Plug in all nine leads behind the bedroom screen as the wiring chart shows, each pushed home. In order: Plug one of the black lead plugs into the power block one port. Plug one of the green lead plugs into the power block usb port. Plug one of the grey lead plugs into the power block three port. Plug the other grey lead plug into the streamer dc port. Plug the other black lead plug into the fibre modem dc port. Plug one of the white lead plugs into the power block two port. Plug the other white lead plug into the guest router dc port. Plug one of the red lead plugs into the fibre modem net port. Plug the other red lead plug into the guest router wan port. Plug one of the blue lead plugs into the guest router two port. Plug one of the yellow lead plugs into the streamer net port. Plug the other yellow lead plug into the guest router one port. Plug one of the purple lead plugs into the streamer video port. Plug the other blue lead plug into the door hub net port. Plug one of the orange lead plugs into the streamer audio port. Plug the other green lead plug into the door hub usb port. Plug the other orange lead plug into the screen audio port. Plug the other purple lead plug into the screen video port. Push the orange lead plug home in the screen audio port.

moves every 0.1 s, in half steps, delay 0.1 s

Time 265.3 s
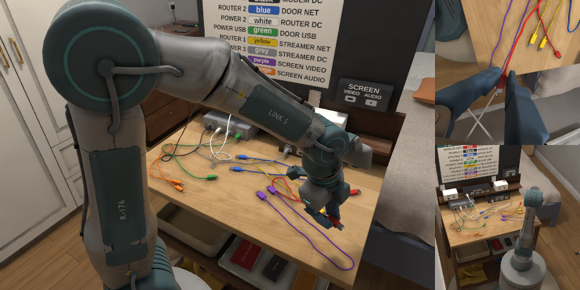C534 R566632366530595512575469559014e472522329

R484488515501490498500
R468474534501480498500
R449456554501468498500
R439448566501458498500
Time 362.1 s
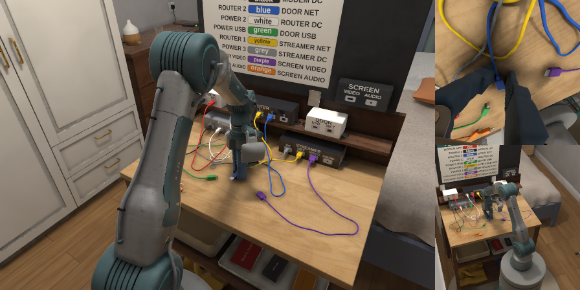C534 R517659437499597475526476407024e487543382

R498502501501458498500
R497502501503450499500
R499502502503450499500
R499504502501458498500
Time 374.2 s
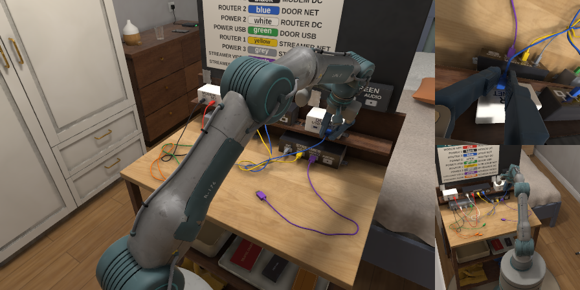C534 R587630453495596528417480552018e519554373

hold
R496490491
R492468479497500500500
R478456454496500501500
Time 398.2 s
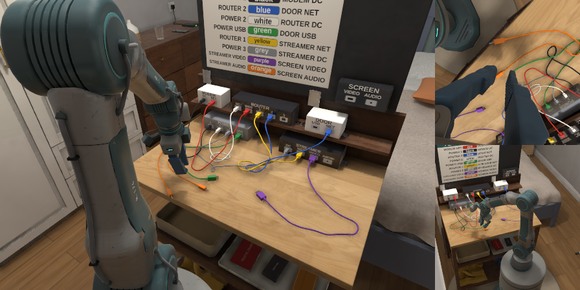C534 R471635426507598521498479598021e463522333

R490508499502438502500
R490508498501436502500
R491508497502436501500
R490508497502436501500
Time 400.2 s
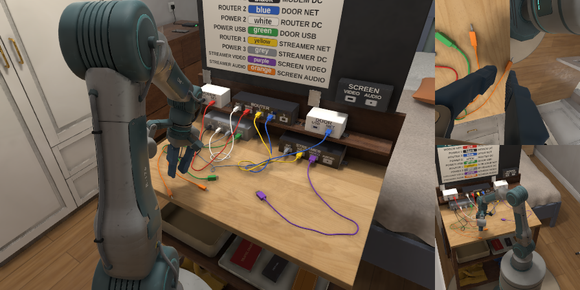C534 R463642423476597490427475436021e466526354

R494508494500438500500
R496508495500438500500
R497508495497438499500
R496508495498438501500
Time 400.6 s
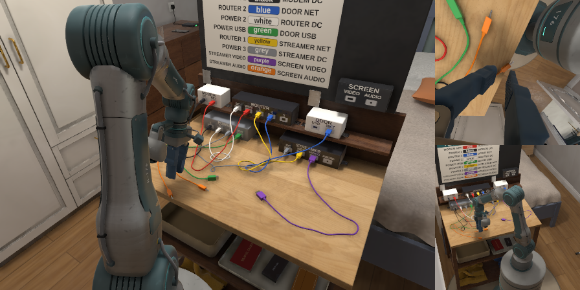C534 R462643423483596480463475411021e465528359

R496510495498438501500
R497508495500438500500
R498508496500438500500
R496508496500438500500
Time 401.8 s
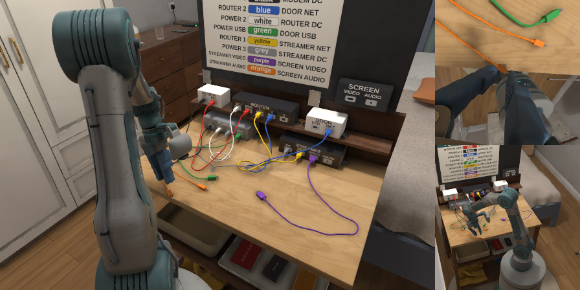C534 R459648422519596477578472445021e457529363

R497508499502438499500
R497508499500438500500
R498508501500438500500
R498510502502438500500
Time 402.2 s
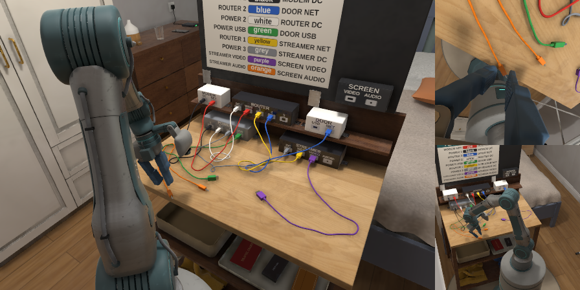C534 R459649423528595488594471485021e455528359

R498510500502442500500
R496508500502448500500
R498506500500464500500
R500504498500478500500
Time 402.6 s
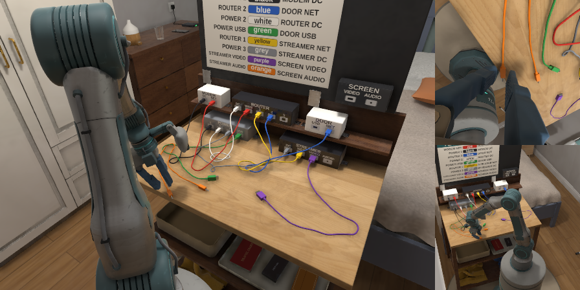C534 R458651424531595501592470525021e454527355

R501502498502488501500
hold
R501502498500498500500
hold
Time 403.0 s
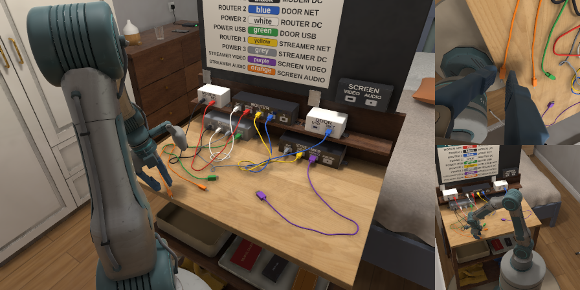C534 R458651423530595505589470535021e455526353

hold
hold
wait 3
R514506490
R525514484502498501500
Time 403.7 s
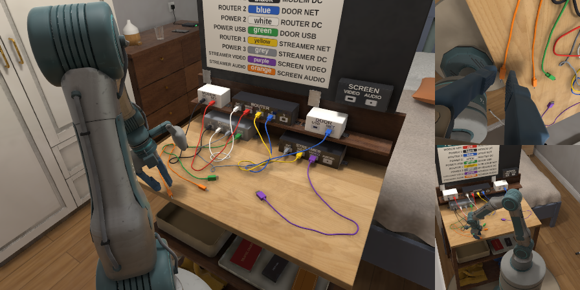C534 R458651424530595504589470535021e455526354

R523526485
R509536493
R501536496500500500500
R500528500
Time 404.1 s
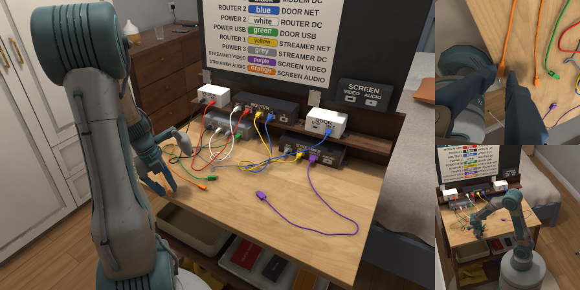C534 R461656422530595505588470536021e455527355

R495516513
R490508526
R487504534
R488504536
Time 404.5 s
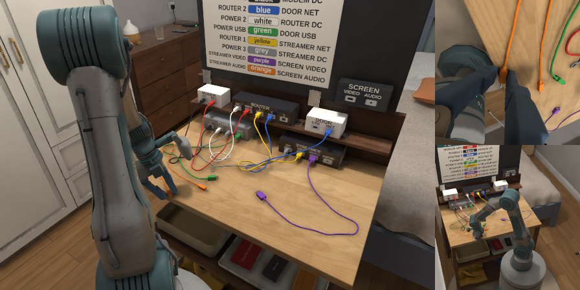C534 R461659422530595504588471536021e454528359

R495506518
hold
R500506506
hold
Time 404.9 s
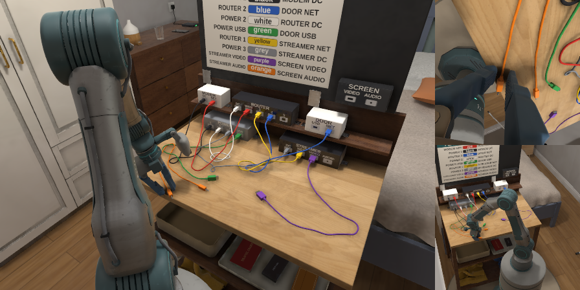C534 R459659427529596504589471537021e454529362

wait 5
R507506494503502499503
R513508483503502497497
R513512482
R510514480500502496489
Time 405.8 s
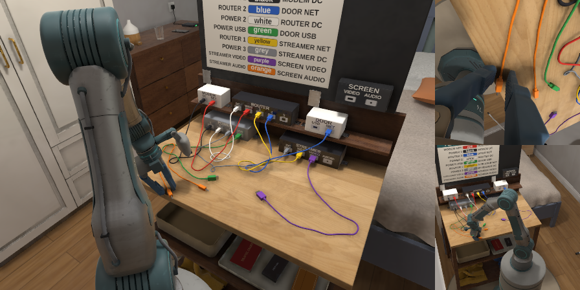C534 R459659427529596506589471536024e454529361

R505512491
R504510495499500497500
hold
hold
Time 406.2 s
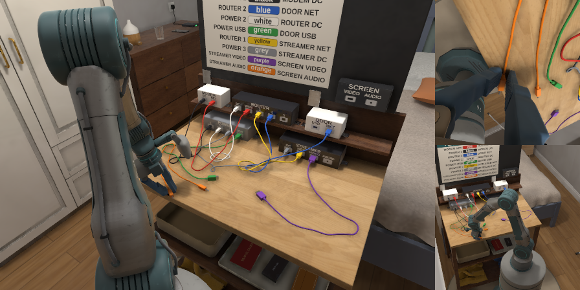C534 R460660426530595506589469535012e454529361

hold
R504512495498500499496
hold
hold
hold
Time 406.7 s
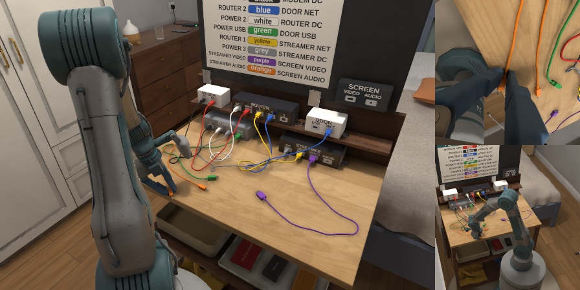C534 R460660426531595506588469535010e454529361

R504512495498500499495
hold
R504510495
R504502495
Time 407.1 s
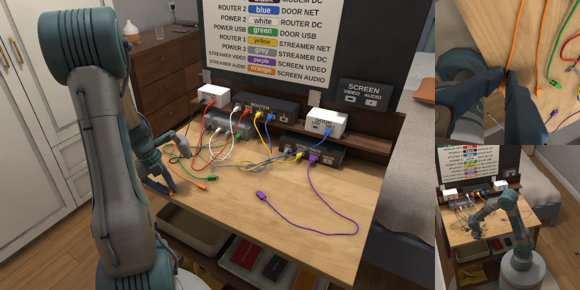C534 R460660426531595507588469535009e454529361

R504492495
R503478497
R501470498
R499480497
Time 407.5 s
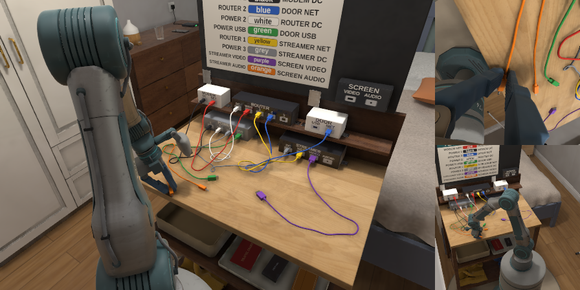C534 R460657425531595505588469535009e454528359

hold
R501500498
hold
R501502496
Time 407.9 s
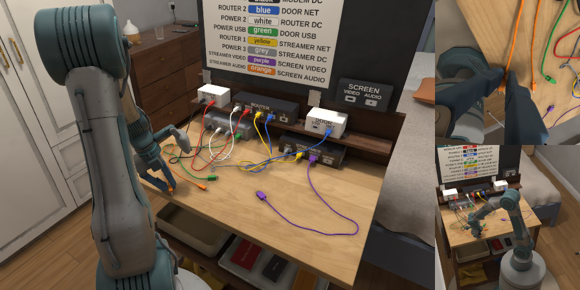C534 R460655425531595505588469535009e455527357

R505512493499500502500
R506520489497500503500
R505522491
R505518493499502502510
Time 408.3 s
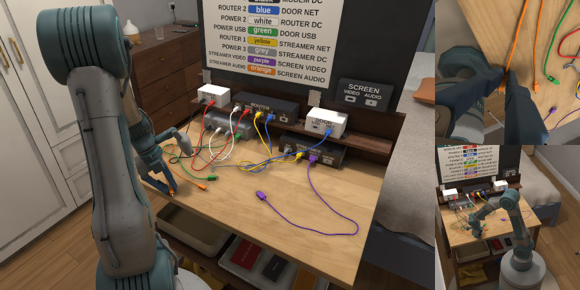C534 R461657424530595504589471536009e455528358

R503510497500500500508
R501504496500500500500
hold
hold
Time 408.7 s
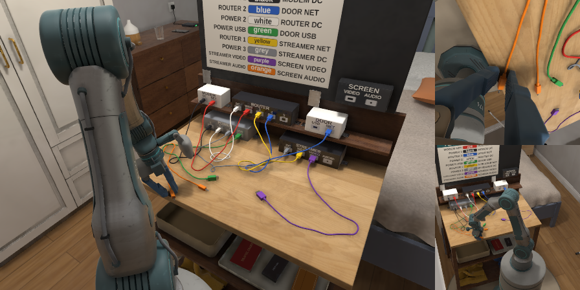C534 R461659424529595504589471536017e455528360

R501502498
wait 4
R507504494498500499505
R512506492496498499500
R509508493
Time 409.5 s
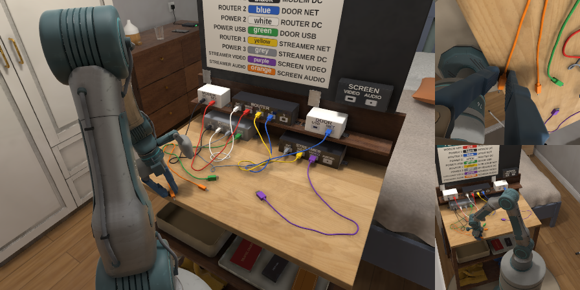C534 R461659424530595503589471536018e455528360

R503512493499500497491
R503512493499500497500
R503514493
hold
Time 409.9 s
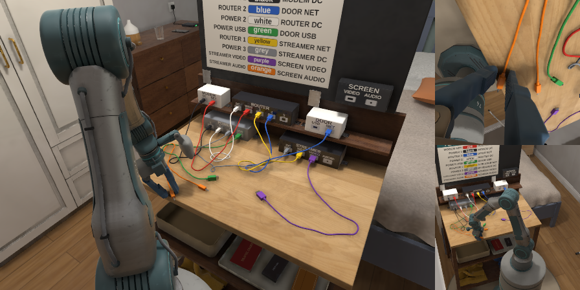C534 R462659423530595503589471536017e455528360

hold
hold
R504510495498500499497
hold
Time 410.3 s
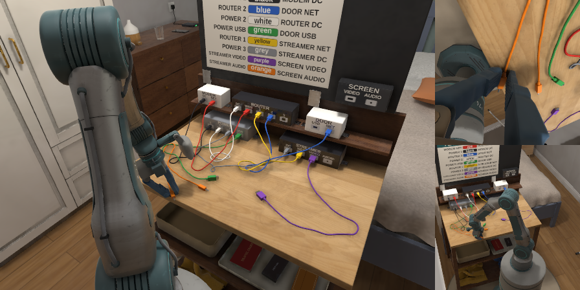C534 R462660423530595503588471536013e455528360

R504510495498500499495
hold
hold
hold
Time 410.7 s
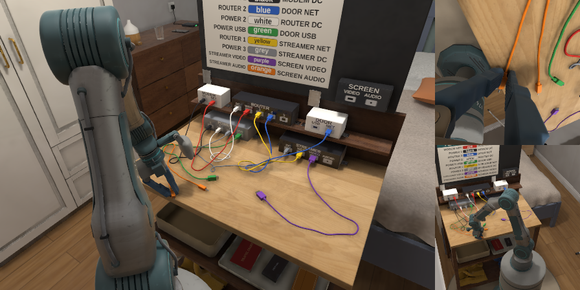C534 R462660423530595503588471537009e455528360

R504508495
R504500495
R504490495
R501478498
R499470497
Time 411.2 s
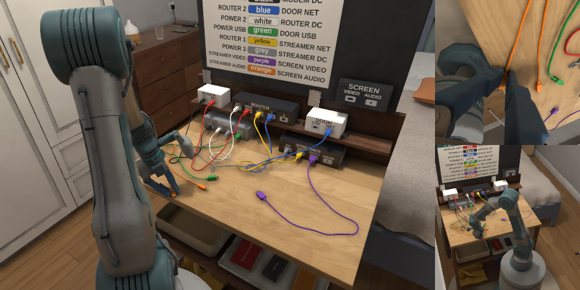C534 R462659423530595502588471537009e455528360

R501480498
R501492498
hold
hold
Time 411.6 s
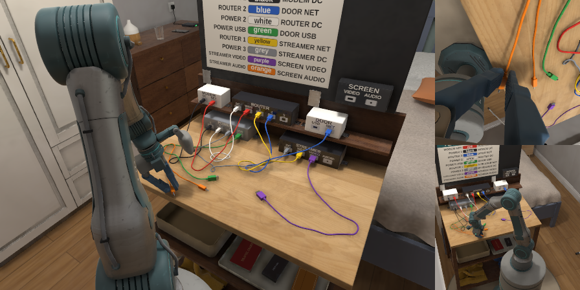C534 R462655423531595502588471537009e456527356

R501502498
R501502498500502500500
R503500499500516500500
R503498497500532500500
R506498496500548500500
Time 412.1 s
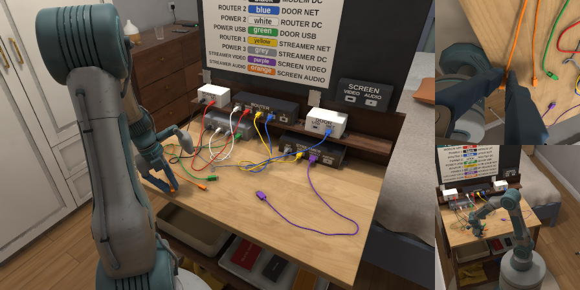C534 R462655423531595501590471533009e455527357

R505498495500558500500
R505496497500562498500
R504496496500562498500
R504498498498562500500
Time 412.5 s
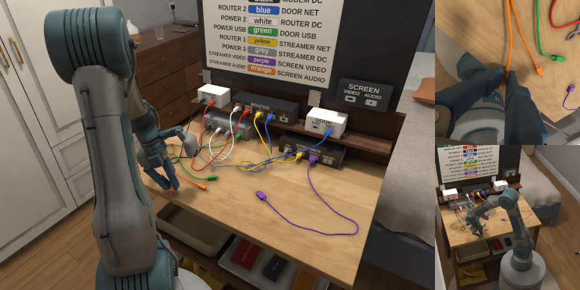C534 R463654423529595489596471497009e456529361

R504498497498562500500
R503498497500562500500
R501496497500562500500
R502496496500562500500
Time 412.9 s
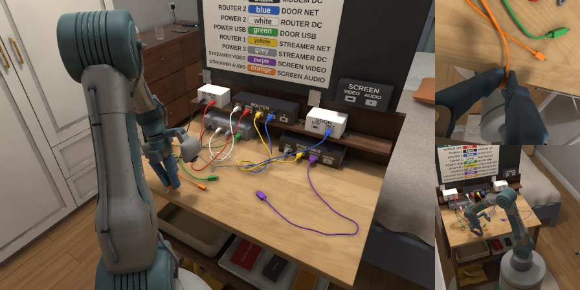C534 R464653422521595478585471455009e458530366

R503496498500562500500
R501496499500562500500
R501496498500562500500
R503498499500562500500
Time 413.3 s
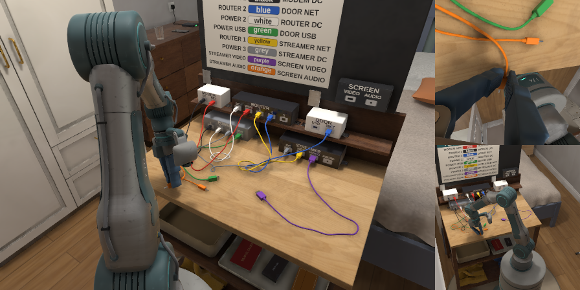C534 R464652422509595471557471423009e460531368

R502496501500562500500
R502496501499562502500
R502496501499562502500
R502498500500562500500
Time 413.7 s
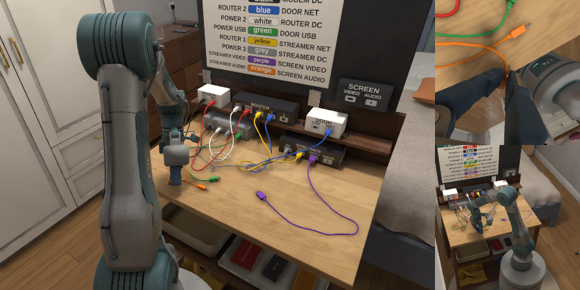C534 R464651423496595470517471406009e464532368

R502496500500562500500
R502496500500562500500
R502496502500564500500
R503498503500562500500
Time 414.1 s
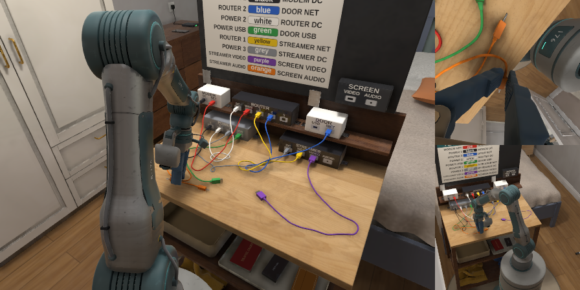C534 R465650423483595475475471408009e467531366

R503496503500562500500
R502496503500562500500
R502496503500562500500
R503498503500562500500
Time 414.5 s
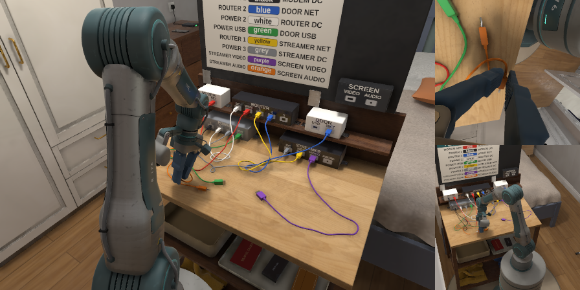C534 R465649424473595485437471428009e469529362

R505496504501562498500
R505496503500562500500
R505496503500562500500
R507498505500562500500
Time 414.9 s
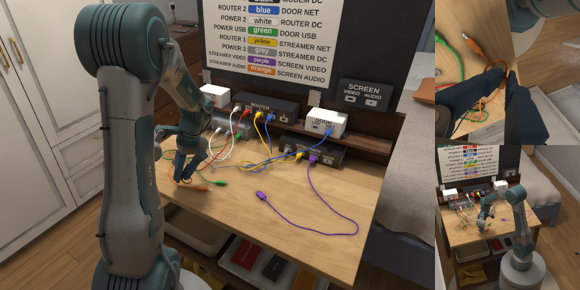C534 R466648425469595498412471463009e469527356

R505498503502562499500
R506496503502562498500
R506496502500562500500
R508496503500562500500
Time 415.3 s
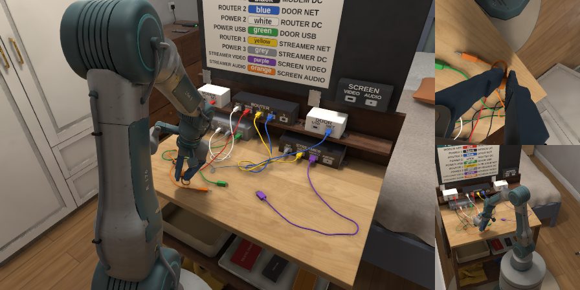C534 R467647426472595512404471505009e468525349

R509498502500562500500
R507496502502562499500
R507498501500562500500
R508496502499562498500
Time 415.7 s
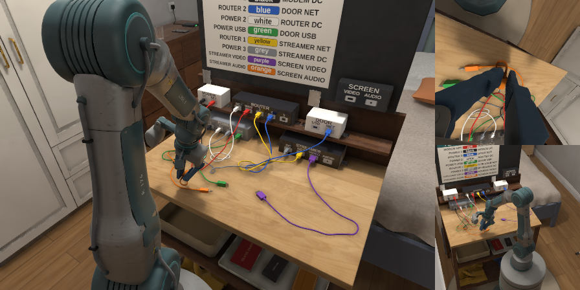C534 R469646427479595523416470546009e466523343

R508498501499562498500
R508496503501564499500
R509496502501564498500
R509498501500562500500
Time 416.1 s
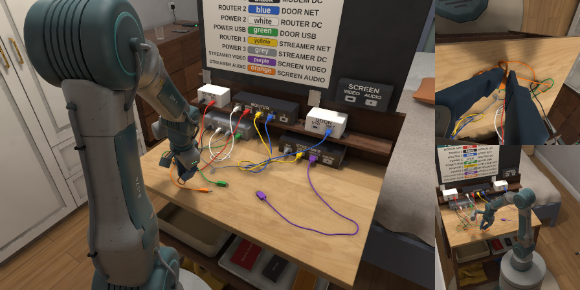C534 R471645428491595529445471578009e464523339

R509498500500562500500
R509496499500564500500
R509496498500564498500
R508496499500564498500
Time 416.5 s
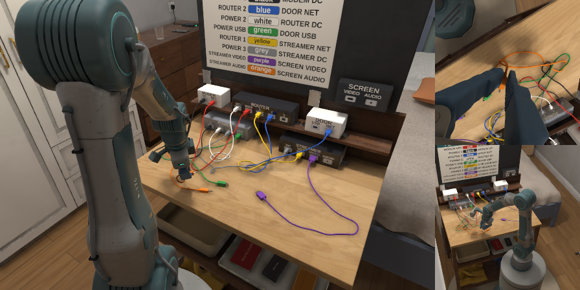C534 R472644428505595530484471594009e463522337

R508498498500564500500
R508498497500564500500
R509498496500564500500
R510496499499564498500
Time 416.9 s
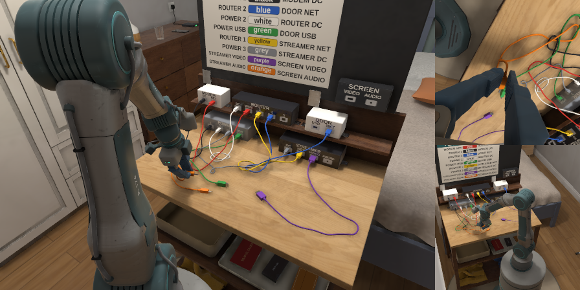C534 R474643428517595525527471592009e462523339

R515494500499562498500
R536488509500552500500
R556484517500538500500
R561482519
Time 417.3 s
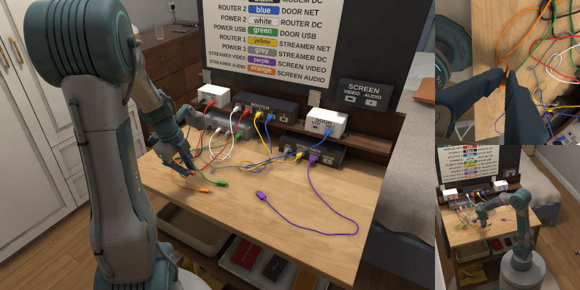C534 R478642429527595516563471572009e462524344

R553486517499502499500
R537490510501494499500
R529494507501494499500
R537492508501490499500
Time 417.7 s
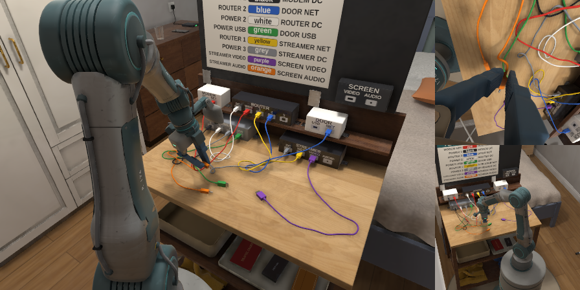C534 R489638433527595513567471568009e464524347

R558488509500486500500
R576486501500484500500
R585488489501484499500
R584492475502486499500
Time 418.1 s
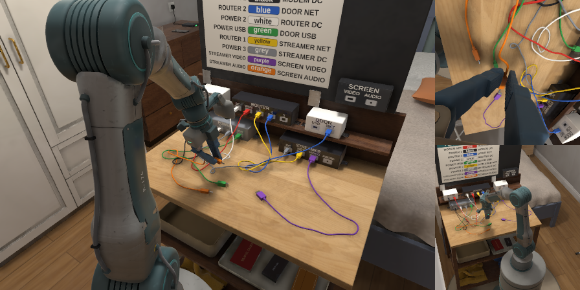C534 R500636434526595515561472574009e467524347

R582494464502490499500
R578498457502492499500
R575500451499494498500
R573500451499494498500
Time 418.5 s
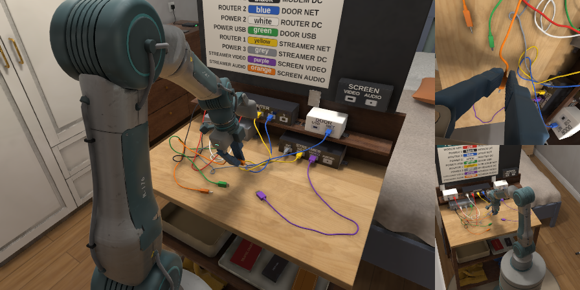C534 R517635428524595519554471579009e470524342

R569502453
R557502460500496497500
R542502469
R520500484
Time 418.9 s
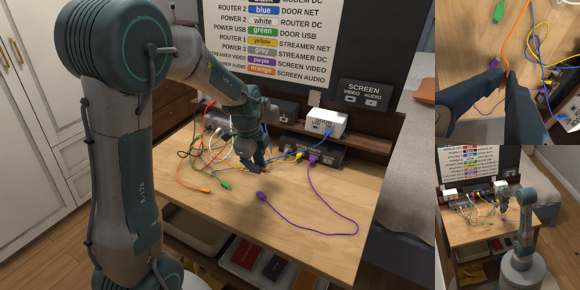C534 R531635419524595520551471581009e472523340

R506502494
R499502498
hold
hold
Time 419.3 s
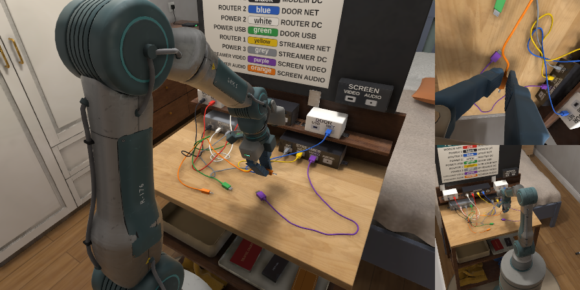C534 R534635417524595519551470581009e472523339

hold
R497500499
hold
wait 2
R516496492501488502500
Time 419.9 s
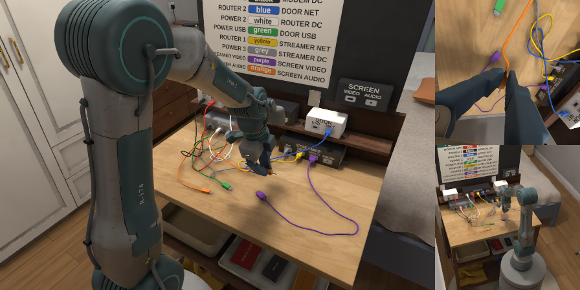C534 R534634417524595519551470581009e472523339

R533488485501476502500
R552480477500466500500
R561476473500460500500
R566474471500454500500
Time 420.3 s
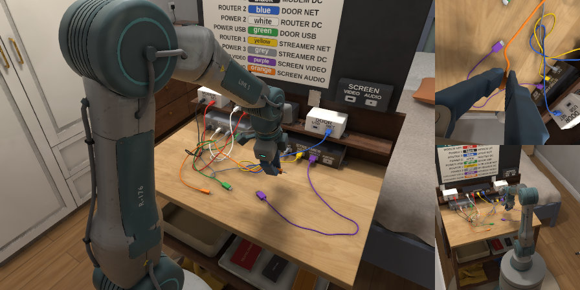C534 R542631413520595523535471589009e474523338

R566474470500450500500
R561472474499444498500
R557470479500440498500
R547470486500438498500
